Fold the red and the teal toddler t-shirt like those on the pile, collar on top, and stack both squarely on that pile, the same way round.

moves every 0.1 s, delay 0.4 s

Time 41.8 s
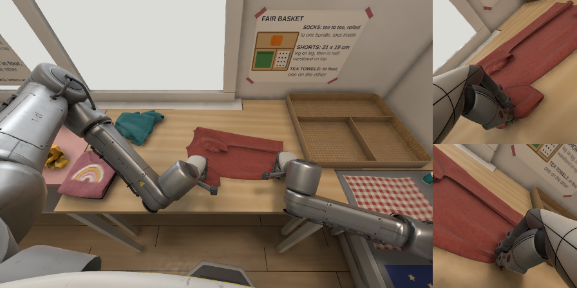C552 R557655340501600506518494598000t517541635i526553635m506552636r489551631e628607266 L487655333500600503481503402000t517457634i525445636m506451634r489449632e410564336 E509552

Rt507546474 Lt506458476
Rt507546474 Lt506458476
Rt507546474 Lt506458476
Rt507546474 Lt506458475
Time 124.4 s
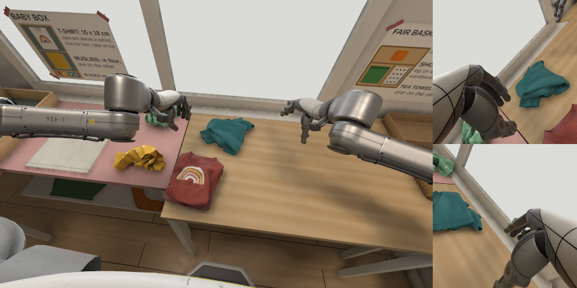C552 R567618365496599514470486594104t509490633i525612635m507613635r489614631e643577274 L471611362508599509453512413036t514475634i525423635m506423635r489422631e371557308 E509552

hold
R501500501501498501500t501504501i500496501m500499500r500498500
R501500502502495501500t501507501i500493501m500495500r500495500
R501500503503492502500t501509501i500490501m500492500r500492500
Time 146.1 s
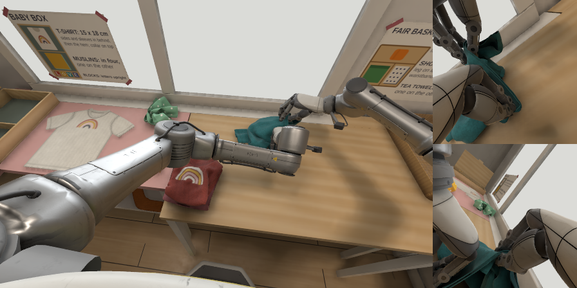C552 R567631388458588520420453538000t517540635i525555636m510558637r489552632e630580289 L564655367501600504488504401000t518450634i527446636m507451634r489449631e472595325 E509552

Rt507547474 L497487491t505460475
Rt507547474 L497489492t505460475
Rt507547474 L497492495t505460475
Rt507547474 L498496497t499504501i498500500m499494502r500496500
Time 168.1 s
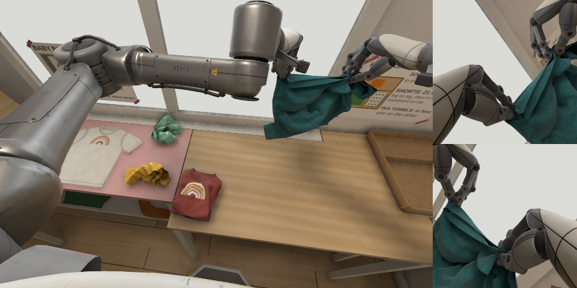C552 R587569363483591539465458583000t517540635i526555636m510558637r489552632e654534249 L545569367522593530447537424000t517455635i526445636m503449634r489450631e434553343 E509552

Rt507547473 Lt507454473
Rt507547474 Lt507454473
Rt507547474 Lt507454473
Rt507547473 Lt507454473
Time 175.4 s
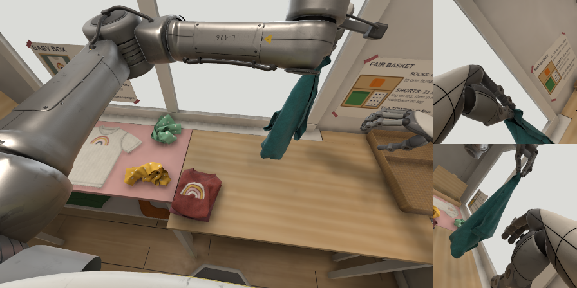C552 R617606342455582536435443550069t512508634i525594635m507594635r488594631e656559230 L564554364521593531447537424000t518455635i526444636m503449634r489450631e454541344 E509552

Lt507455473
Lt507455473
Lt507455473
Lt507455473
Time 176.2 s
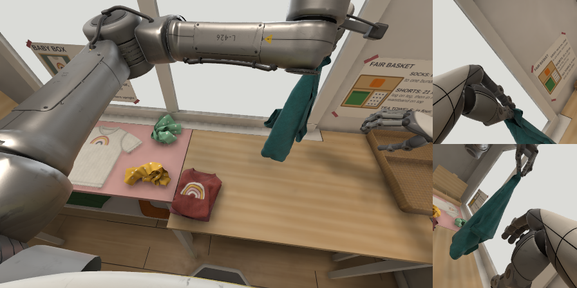C552 R617606342455582535435443550069t512508634i525594635m507594635r488594631e656559230 L564554364521593531447537424000t518455635i526444636m503449634r489450631e454541344 E509552

Lt507455473
Lt507455473
Lt507455473
Lt507455473
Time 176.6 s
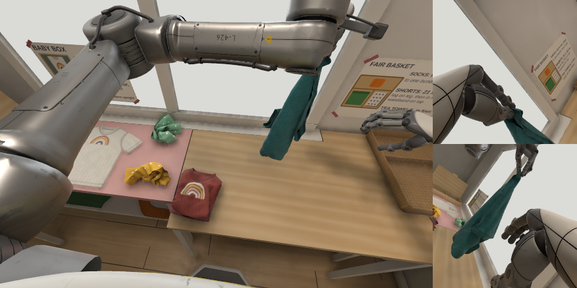C552 R617606342455582535435443550069t512508634i525594635m507594635r488594631e656559230 L564554364521593531447537424000t518455635i526444636m503449634r489450631e454541344 E509552

Lt507455473
Lt507455473
Lt507455473
Lt507455473
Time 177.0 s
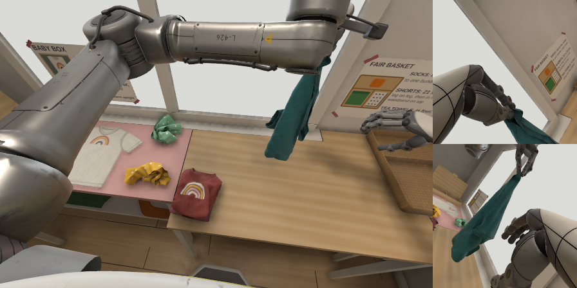C552 R617606342455582535435443550069t512508634i525594635m507594635r488594631e656559230 L564554364521593531447537424000t518455635i526444636m503449634r489450631e454541344 E509552

Lt507455473
Lt507455473
Lt507455473
Lt507455473
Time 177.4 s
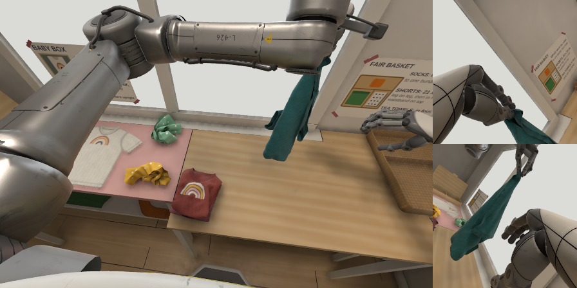C552 R617606342455582535435443550069t512508634i525594635m507594635r488594631e656559230 L564554364521593531447537424000t518455635i526444636m503449634r489450631e454541344 E509552

Lt507455473
Lt506455473
Lt506455473
Lt506455473
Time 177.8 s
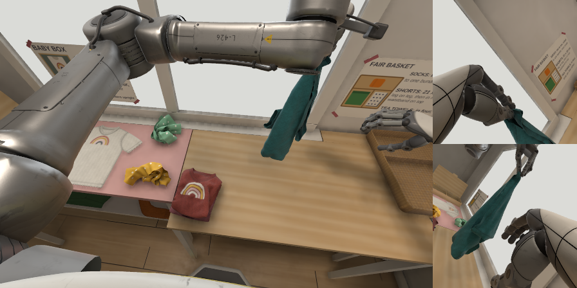C552 R617606342455582535435443550069t512508634i525594635m507594635r488594631e656559230 L564554364521593531447537424000t518455635i526444636m503449634r489450631e454541344 E509552

Lt506455473
Lt506455473
Lt506455473
Lt506455473
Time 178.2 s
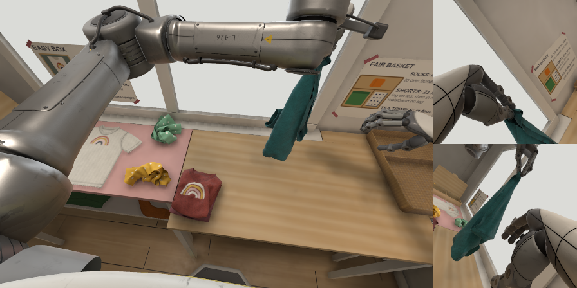C552 R617606342455582535435443550069t512508634i525594635m507594635r488594631e656559230 L564554364521593531447537424000t518455635i526444636m503449634r489450631e454541344 E509552

Lt506455473
Lt506455473
Lt506455473
Lt506455473
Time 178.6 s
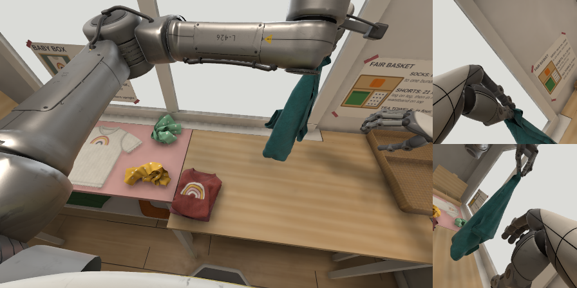C552 R617606342455582535435443550069t512508634i525594635m507594635r488594631e656559230 L564554364521593531447537424000t518455635i526444636m503449634r489450631e454541344 E509552

Lt506455473
Lt506455473
Lt506455473
Lt506455473
Lt506455473
Lt506455473
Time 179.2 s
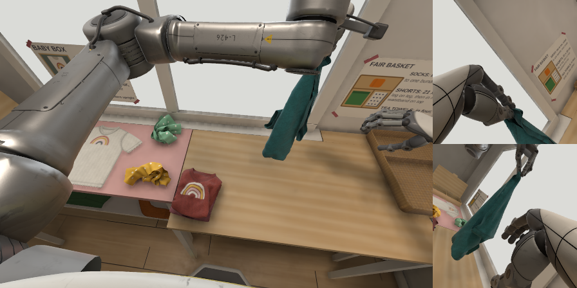C552 R617606342455582535435443550069t512508634i525594635m507594635r488594631e656559230 L564554364521593531447537424000t518455635i526444636m503449634r489450631e454541344 E509552

Lt506455473
Lt506455473
Lt506455473
Lt506455473
Lt506455473
Lt506455473
Lt506455473
Lt506455473
Lt506455473
Lt506455473
Lt506455473
Lt506455473
Lt506455473
Lt506455473
Lt506455473
Lt506455473
Lt506455473
Lt506455473
Lt506455473
Lt506455473
Lt506455473
Lt506455473
Lt506455473
Lt506455473
Lt506455473
Lt506455473
Lt506455473
Lt506455473
Lt506455473
Lt506455473
Lt506455473
Lt506455473
Lt506455473
Lt506455473
Lt506455473
Lt506455473
Lt506455473
Lt506455473
Lt506455473
Lt506455473
Lt506455473
Lt506455473
Lt506455473
Lt506455473
Lt506455473
Lt506455473
Lt506455473
Lt506455473
Lt506455473
Lt506455473
Lt506455473
Lt506455473
Lt506455473
Lt506455473
Lt506455473
Lt506456473
Lt506456473
Lt506456473
Lt506456473
Lt506456473
Lt506456473
Lt506456473
Lt506456473
Lt506456473
Lt506456473
Lt506456473
Lt506456473
Lt506456473
Lt506456473
Lt506456473
Lt506456473
Lt506456473
Lt506456473
Lt506456473
Lt506456473
Lt506456473
Lt506456473
Lt506456473
Lt506456473
Lt506456473
Lt506456473
Lt506456473
Lt506456473
Lt506456473
Lt506456473
Lt506456473
Lt506456473
Lt506456473
Lt506456473
Lt506456473
Lt506456473
Lt506456473
Lt506456473
Lt506456473
Lt506456473
Lt506456473
Lt506456473
Lt506456473
Lt506456473
Lt506456473
Lt506456473
Lt506456473
Lt506456473
Lt506456473
Lt506456473
Lt506456473
Lt506456473
Lt506456473
Lt506456473
Lt506456473
Lt506456473
Lt506456473
Lt506456473
Lt506456473
Lt506456473
Lt506456473
Lt506456473
Lt506456473
Lt506456473
Lt506456473
Lt506456473
Lt506456473
Lt506456473
Lt506456473
Lt506456473
Lt506456473
Lt506456473
Lt506456473
Lt506456473
Lt506456473
Lt506456473
Lt506456473
Lt506456473
Lt506456473
Lt506456473
Lt506456473
Lt506456473
Lt506456473
Lt506456473
Lt506456473
Lt506456473
Lt506456473
Lt506456473
Lt506456473
Lt506456473
Lt506456473
Lt506456473
Lt506456473
Lt506456473
Lt506456473
Lt506456473
Lt506456473
Lt506456473
Lt506456473
Lt506456473
Lt506456473
Lt506456473
Lt506456473
Lt506456473
Lt506456473
Lt506456473
Lt506456473
Lt506456473
Lt506456473
Lt506456473
Lt506456473
Lt506456473
Lt506456473
Lt506456473
Lt506456473
Lt506456473
Lt506456473
Lt506456473
Lt506456473
Lt506456473
Lt506456473
Lt506456473
Lt506456473
Lt506456473
Lt506456473
Lt506456473
Lt506456473
Lt506456473
Lt506456473
Lt506456473
Lt506456473
Lt506456473
Lt506456473
Lt506456473
Lt506456473
Lt506456473
Lt506456473
Lt506456473
Lt506456473
Lt506456473
Lt506456473
Lt506456473
Lt506456473
Lt506456473
Lt506456473
Lt506456473
Lt506456473
Lt506456473
Lt506456474
Lt506456474
Lt506456473
Lt506456473
Lt506456473
Lt506456474
Lt506456474
Lt506456473
Lt506456473
Lt506456473
Lt506456474
Lt506456474
Lt506456474
Lt506456473
Lt506456473
Lt506456474
Lt506456474
Lt506456474
Lt506456473
Lt506456473
Lt506456474
Lt506456474
Lt506456474
Lt506456474
Lt506456474
Lt506456474
Lt506456474
Lt506456474
Lt506456474
Lt506456474
Lt506456474
Lt506456474
Lt506456474
Lt506456474
Lt506456474
Lt506456474
Lt506456474
Lt506456474
Lt506456474
Lt506456474
Lt506456474
Lt506456474
Lt506456474
Lt506456474
Lt506456474
Lt506456474
Lt506456474
Lt506456474
Lt506456474
Lt506456474
Lt506456474
Lt506456474
Lt506456474
Lt506456474
Lt506456474
Lt506456474
Lt506456474
Lt506456474
Lt506456474
Lt506456474
Lt506456474
Lt506456474
Lt506456474
Lt506456474
Lt506456474
Lt506456474
Lt506456474
Lt506456474
Lt506456474
Lt506456474
Lt506456474
Lt506456474
Lt506456474
Lt506456474
Lt506456474
Lt506456474
Lt506456474
Lt506456474
Lt506456474
Lt506456474
Lt506456474
Lt506456474
Lt506456474
Lt506456474
Lt506456474
Lt506456474
Lt506456474
Lt506456474
Lt506456474
Lt506456474
Lt506456474
Lt506456474
Lt506456474
Lt506456474
Lt506456474
Lt506456474
Lt506456474
Lt506456474
Lt506456474
Lt506456474
Lt506456474
Lt506456474
Lt506456474
Lt506456474
Lt506456474
Lt506456474
Lt506456474
Lt506456474
Lt506456474
Lt506456474
Lt506456474
Lt506456474
Lt506456474
Lt506456474
Lt506456474
Lt506456474
Lt506456474
Lt506456474
Lt506456474
Lt506456474
Lt506456474
R498499499500500501500t501504500i500497500m500497500r500497500 Lt506456474
R498500499500502502500t501507500i500494500m500494500r500494500 L499500499500499500500t506456474
R498501500499504504500t501505500i500491500m500491500r500491500e498514498 L501501499500497500500t506456474
R497502500498506507500t501505500i500495500m500495500r500495500e497521496 L503501499500495500500t506456474
R496504500498507508500t501504500i500495500m500495500r500495500e496524494 L504502499501494500500t506456474
R495504501498509509500e495525493 L504502499501493500500t506456474
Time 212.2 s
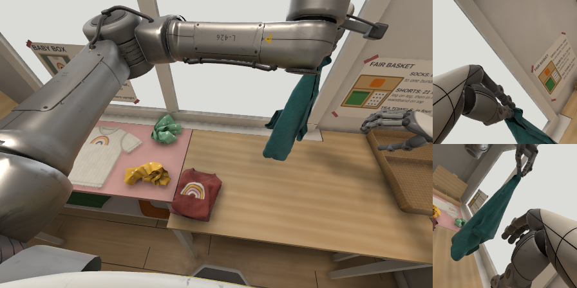C552 R617606342455582535435443550068t512509634i525593635m507593636r488594631e656560230 L564554364521593531447537424000t518454635i527443637m503449633r489450631e454541344 E509552

R495503501498510510500i500498500m500499500e495523492 L504502499500493500500t506456474
R495504501498509510500t501513499i500492499m500496499e494523492 L504503499500493500500t506456474
R495504501498509510500t500501501i500499500m500499500e493524492 L504503499500493500500t506457474
R495504501498510510500e493523492 L504503499500493500500t506457474
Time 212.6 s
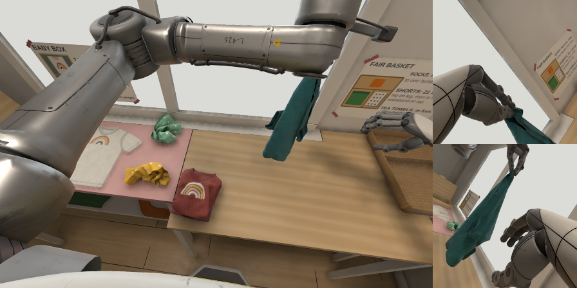C552 R616608343450579537445439557053t513516634i525585635m507585636r489586631e655566227 L566555364519593532452537421000t518454635i527443637m503449633r489450631e458541343 E509552

R495505500498510510500e492523492 L504503500501493500500t506457474
R494504500498509510500t500498500e492522492 L504502499501493500500t506457474
R494504501498509509500e492520493 L504502499500493499500t506457474
R495504501498509509500e493517494 L505503499500493500500t506457474
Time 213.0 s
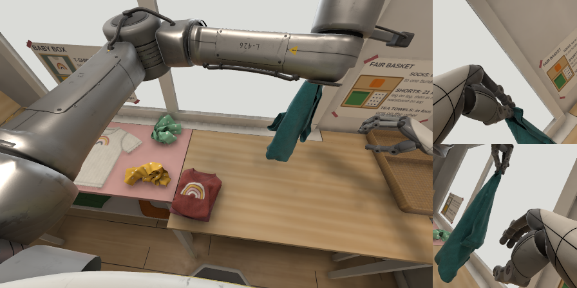C552 R615610344444572541463434566040t514524634i525579635m507581635r489584631e653576223 L568557364516593534460537416000t518453635i527443637m503449633r489450631e464541342 E509552

R495503501498510510500e495511495 L505503500500493500500t506457474
R495505501498510510500 L504503499500492500500t506457474e515494495
R494504501498509510500 L504502499501492500500t506457474e516491494
R494504500497509510500 L504502499501493500500t506457474e515491494
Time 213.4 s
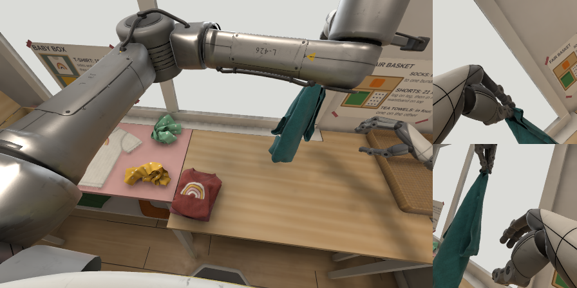C552 R613612345440565547483433572047t513519634i525582635m507582635r489584631e650584218 L570558365512593535470537412000t518453634i527443637m503449634r489450631e470541341 E509552

R494504500497510510500 L504503500500493500500t506457474e514491494
R495504501498510509500 L504502499500493500500t506458474e516492493
R495504501498509509500 L505503499500493500500t506458474e515493493
R494504501498509510500 L505502500500493500500t506458474e514493493
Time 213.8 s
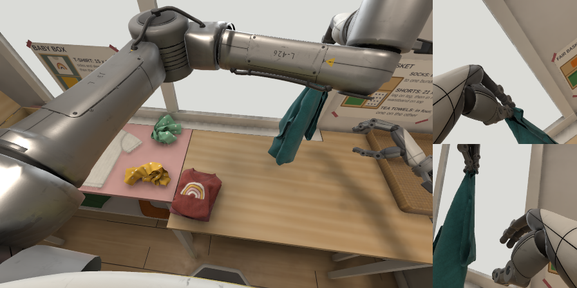C552 R611614346438557553504435576047t513519634i525582635m507582635r489584631e648587215 L573560365508593537480538410000t518453634i527443637m503449633r489450631e476539339 E509552

R494504501497509510500 L504502500501493500500t506458474e515491492
R494504501497509509500e502498504 L504502499501493500500t506458474e515492492
R494504501498510509500e502497505 L504503499500493499500t506458475e516494491
R494503501498510510500 L505503500500493499500t506458475e515495491
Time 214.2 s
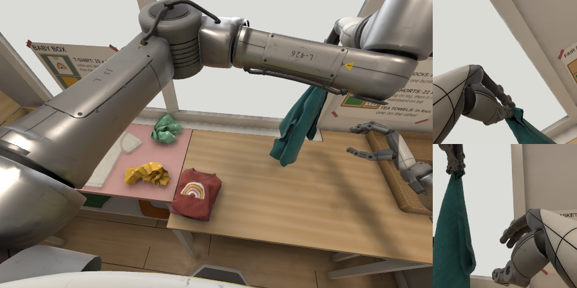C552 R609616347438551560525440576047t513519634i525582635m507582635r489584631e648587214 L575562366504593537490537408000t518452634i527442637m503450633r489450631e482535336 E509552

R494504501498509510500 L504503500500493500500t506459475e516494490
R494505500497509510500 L504502499500493500500t506459475e517494489
R494504500497509509500 L504502499500493500500t506459475e516495489
R494503501498508508500 L504502499500494500500t506459475e516495489
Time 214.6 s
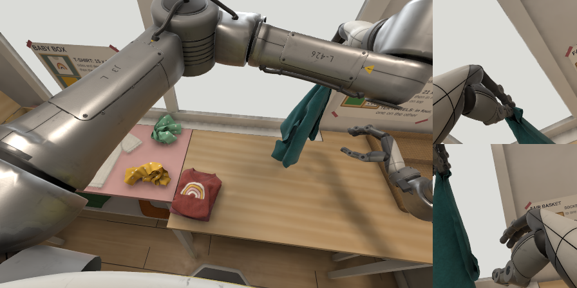C552 R607618349440544567544448574047t513519634i525582635m507582635r489583631e648586215 L578564366500593538500538407000t518451634i527442637m503450633r489450631e488532333 E509552

R494502501498507507500e499504508 L503501499501495500500t506460475e515495490
R496501500498506506500e501499508 L502501499501496500500t506460475
R497501500499504504500e501499506 L500500499500497500500t506460475e509496492
Lt506460475
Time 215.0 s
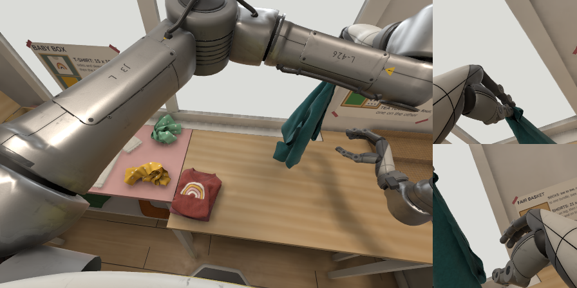C552 R606620349443538573561460568047t513519634i525582635m507582635r489583631e648587217 L580565367496593537510537408000t518451634i527441637m503450633r489451631e494529329 E509552

R498499499 L498498499t506460475
Lt506460475
Lt505460475
Lt505460475
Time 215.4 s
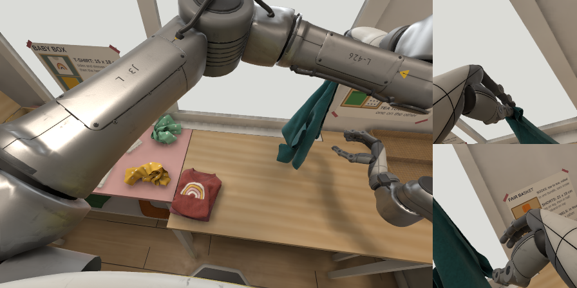C552 R604621350447534577571467563047t513519634i525582635m507582635r489583631e648588219 L582567367493593537516538409000t518450634i528441637m503450633r489451631e499527326 E509552

Lt505460475
Lt505460475
Lt505460475
Lt505460475
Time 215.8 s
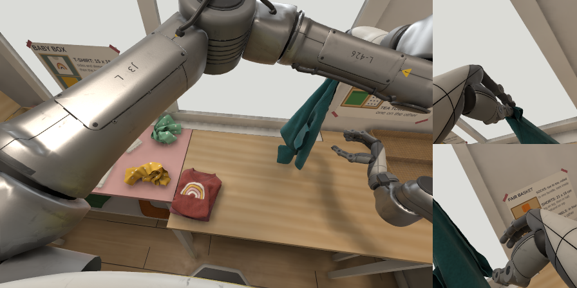C552 R604621350447534577571467563047t513519634i525582635m507582635r489583631e648588219 L582566367493593537516538409000t518450634i528441637m503450633r489451631e499526326 E509552

Lt505461475
Lt505461475
Lt505461475
Lt505461475
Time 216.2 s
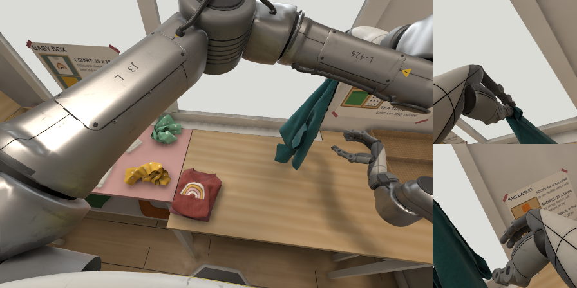C552 R604621350447534577571467563047t513519634i525582635m507582635r489583631e648588219 L582566367493593537516538409000t519450634i528441637m503450633r489451631e499526326 E509552

Lt505461475
Lt505461475
Lt505461475
Lt505461476
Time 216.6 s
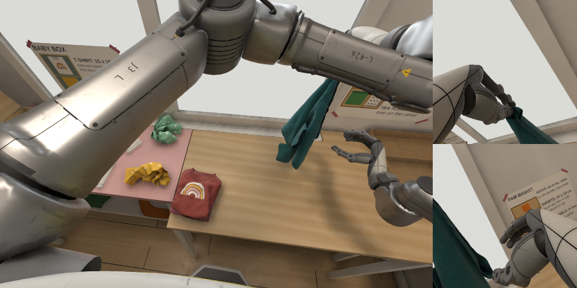C552 R604621350447534577571467563047t513519634i525582635m507582635r489583631e648588219 L582566367493593537516538409000t519450633i528440637m503450633r489451631e499526326 E509552

Lt505461476
Lt505461476
Lt505461476
Lt505461475
Lt505461476
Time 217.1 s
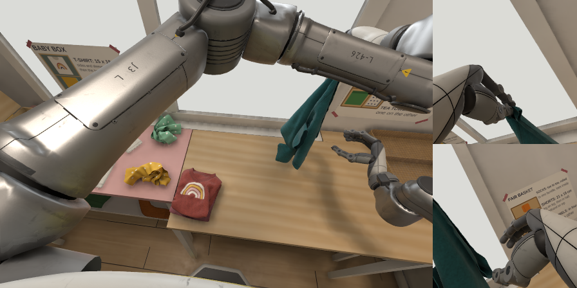C552 R604621350447534577571467563047t513519634i525582635m507582635r489583631e648588219 L582566367493593537516538409000t519449633i528440637m503450633r489451631e499526326 E509552

Lt505461476
Lt505461476
Lt505461475
Lt505462476
Lt505462476
Lt505462476
Lt505462476
Lt505462476
Lt505462476
Lt505462476
Lt505462476
Lt505462476
Lt505462476
Lt505462476
Lt505462476
Lt505462476
Lt505462476
Lt505462476
Lt505462476
Lt505462476
Lt505462476
Lt505462476
Lt505462476
Lt505462476
Lt505462476
R498499499 Lt505462476
R496500502 Lt505462476
R494501506 Lt505462476
R491503511 Lt505462476
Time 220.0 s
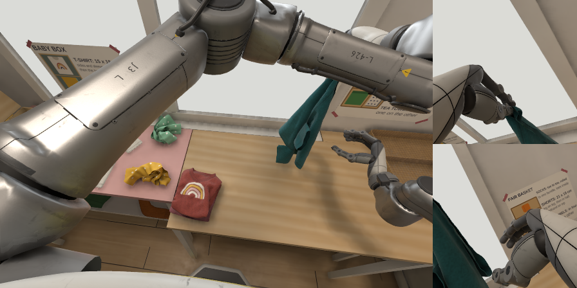C552 R604621350447534577571467563047t513519634i525582635m507582635r489583631e648588219 L582566367493593537516538409000t519449633i528440637m503450633r489451631e499526326 E509552

R488504516 Lt505462476
R486505517 Lt505462476
R487505517 Lt505462476
R487505516 Lt505462476
